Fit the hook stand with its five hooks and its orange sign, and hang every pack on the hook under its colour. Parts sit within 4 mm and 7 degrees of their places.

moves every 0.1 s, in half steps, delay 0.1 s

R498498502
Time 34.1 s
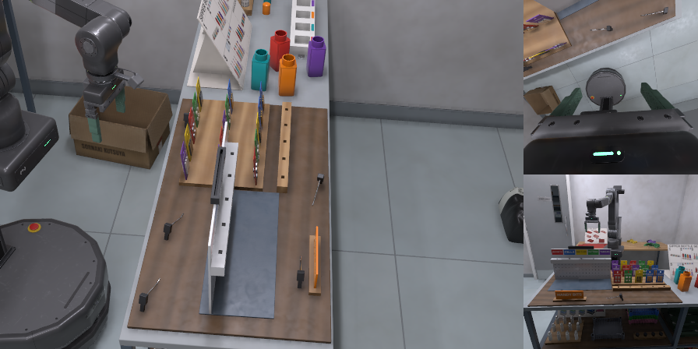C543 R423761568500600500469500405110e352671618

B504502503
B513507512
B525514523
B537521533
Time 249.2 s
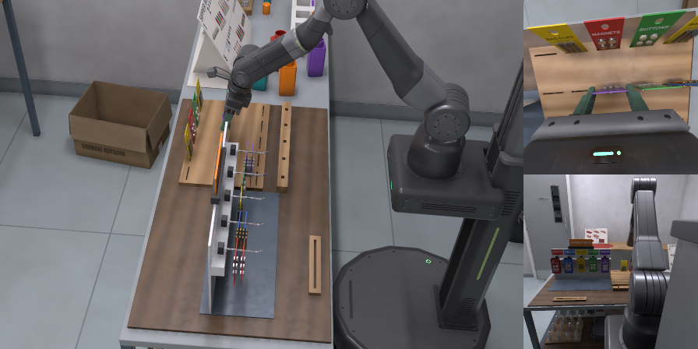C543 R488824654471596502506500600055e562699626

R500498498500500500494
hold
hold
R500476498
R501454494
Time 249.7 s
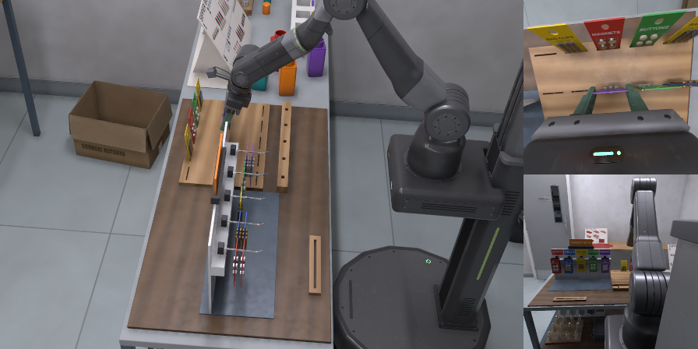C543 R488823654471596502506500600054e562699626

R522444472499500504500
R545450448501500504500
R560456435501500504500
R565462429501500506500
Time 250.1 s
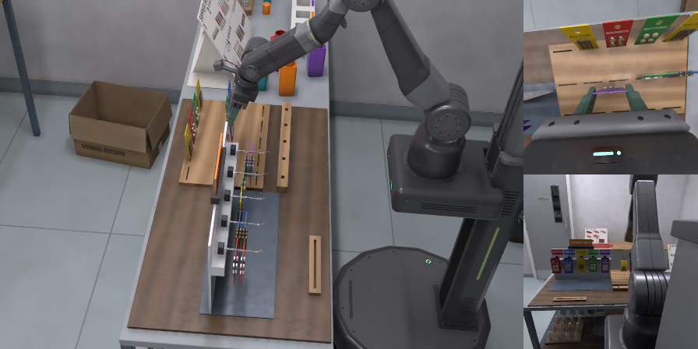C543 R496812644468595502506500600054e573689620

R568466426499500506500
R570466426499498504500
R570466428499498504500
R568466428499500506500
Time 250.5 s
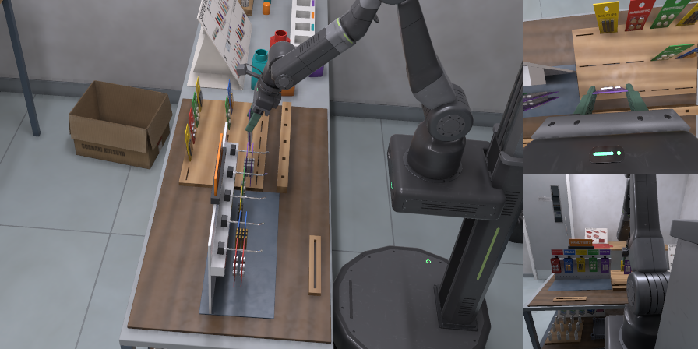C543 R510805628464593502505500600054e589679612

R568468426501500506500
R565468429501500504500
R557472440499500504500
R544478454
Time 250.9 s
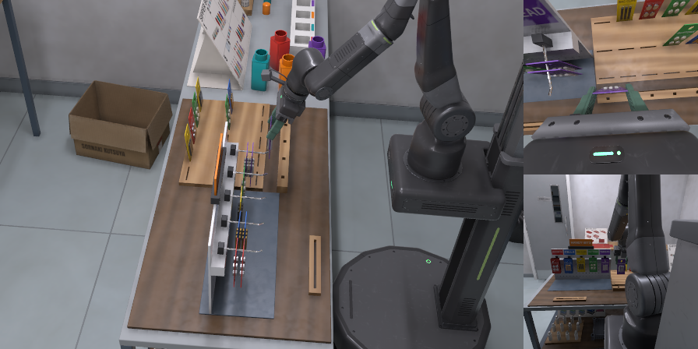C543 R524798613461592503506500600054e605673607

R529486469500498502500
R518492481
R510496490500500502500
R505496495
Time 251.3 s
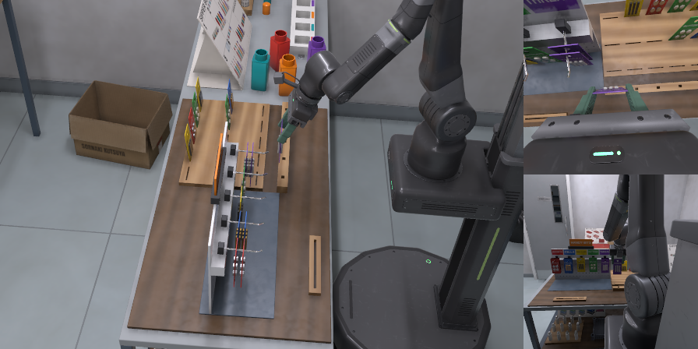C543 R528796608459591502505500600054e610671606

R502498498
hold
hold
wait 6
R497504477
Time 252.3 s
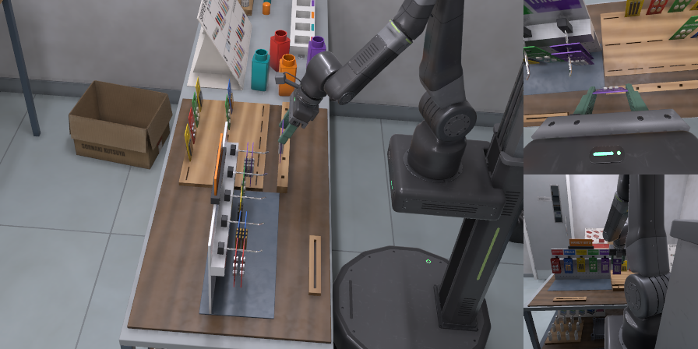C543 R528796608459591502505500600054e610671606

R492508449
R487512424
R482514415
R469512439
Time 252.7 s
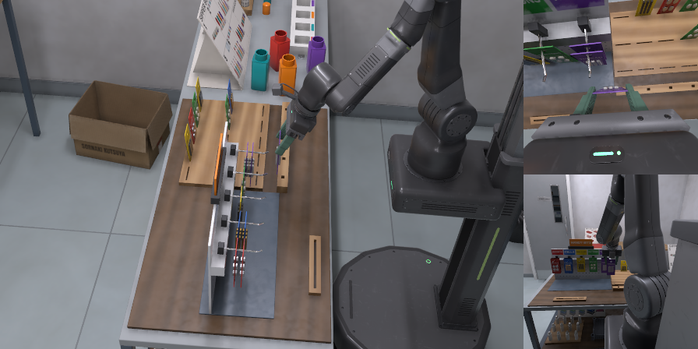C543 R525798593459591503505499600054e606673600

R458512473
R456512495
R461508502
R469504504
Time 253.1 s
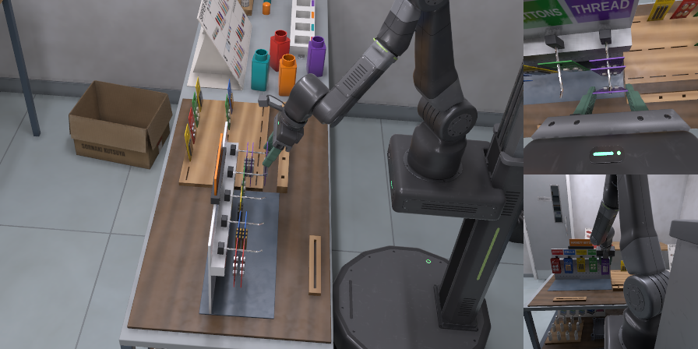C543 R516801590459591502505500600054e598676597

R475502503
R485500501
R494502501
hold
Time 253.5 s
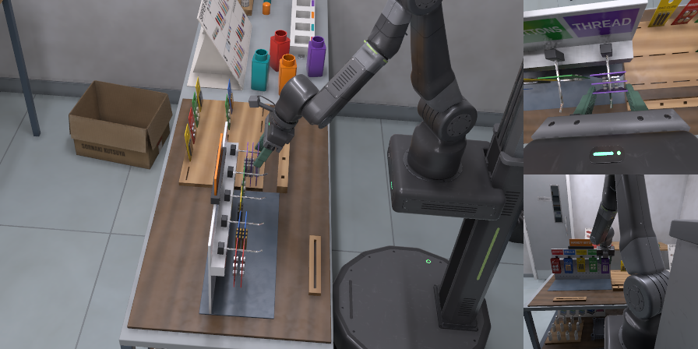C543 R512801590459591502505500600054e594678596

hold
hold
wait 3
R502500500500500500514
hold
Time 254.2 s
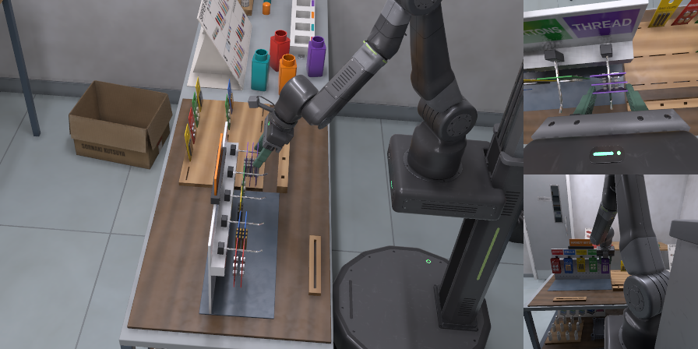C543 R512802590459591502505500600054e594678596

hold
hold
hold
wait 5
R512476500
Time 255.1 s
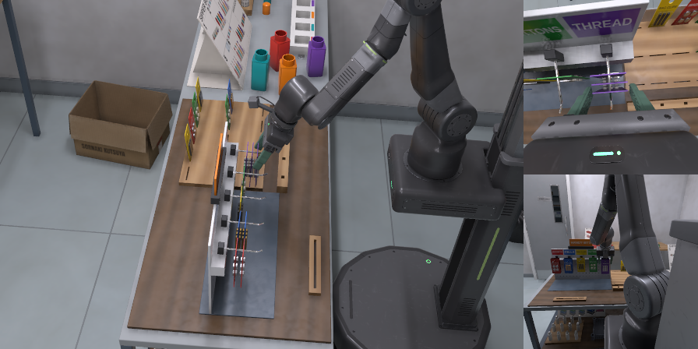C543 R512802590459591502505500600068e594678596

R522452504
R524438523
R517440546498500498500
R503456576499500494500
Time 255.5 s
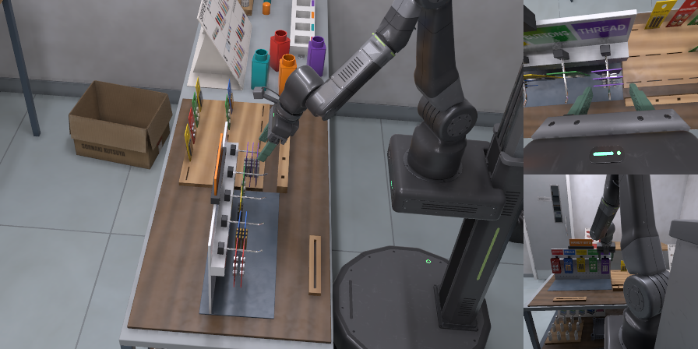C543 R516792593459591502505500600068e605673601

R488478600
R476502607501500496500
R472516607501502496500
R471526604501502496500
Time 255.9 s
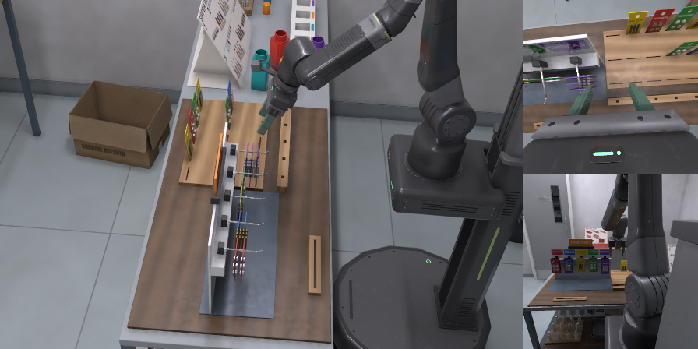C543 R513788614462593501505500600068e602673608

R469532604501500496500
R469536602501500496500
R469538602501502496500
R470536600501502496500
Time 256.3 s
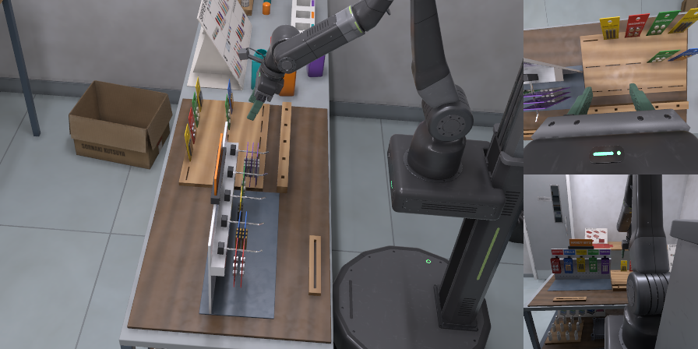C543 R506796636465594501505501600068e589679617

R470536600501500496500
R470536600501500496500
R470534598501502496500
R474530587501502496500
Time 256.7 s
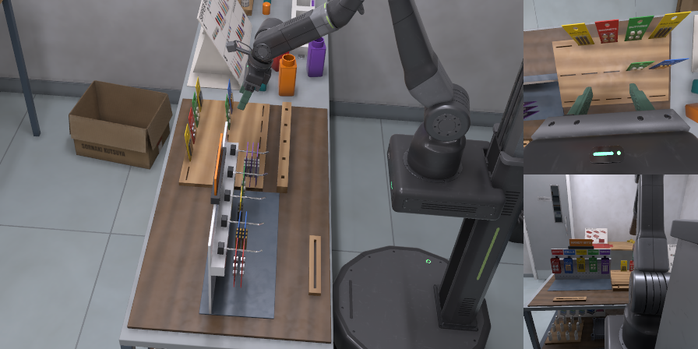C543 R499804658469595501505501600068e577687628

R480524569
R486516548502500498500
R492508529
R497504514500500500500
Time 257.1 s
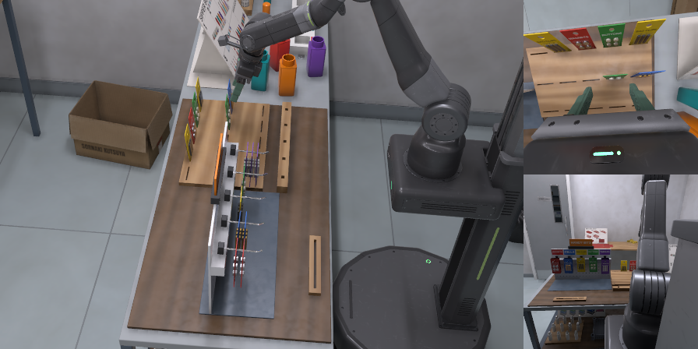C543 R494809672471596502506500600068e571693635

R499502506
hold
hold
hold
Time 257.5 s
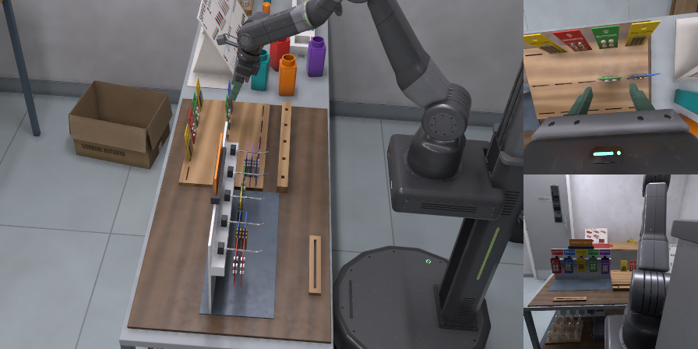C543 R494810674471596501506500600068e571693635

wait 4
R503498496
hold
hold
hold
R496516499
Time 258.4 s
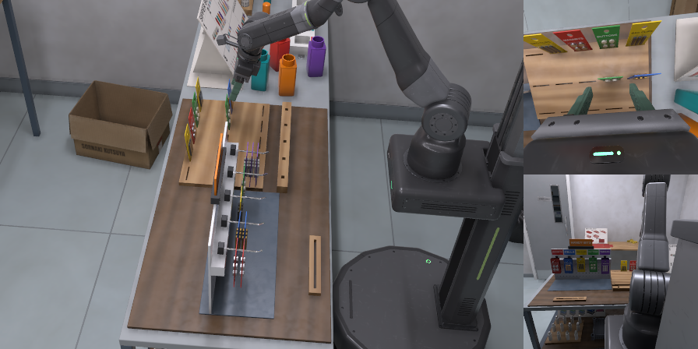C543 R494810673471596501506500600068e571693635

R490536498
R486548497
R484548499502500500500
R488544500
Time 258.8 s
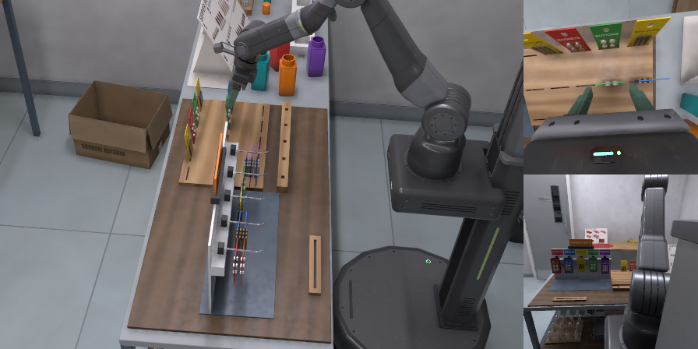C543 R491819673471596502506500600068e565699637

R492534500
R498518500
hold
hold
